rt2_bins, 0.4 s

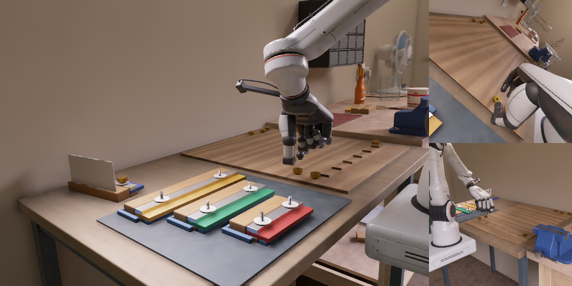R 414 74 41, 0 0 -100, 17 -99 0, 19, tips 24 38 155, 24 96 157, 8 62 105, -14 57 94, -30 55 84. Camera -38 858 317, 67 -71 -24, -73 -68 -4

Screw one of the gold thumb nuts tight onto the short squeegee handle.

0 127 127 125 128 128 128 219 128 128 128 128 128 128 128 128 128 128 128 128 128 128 128
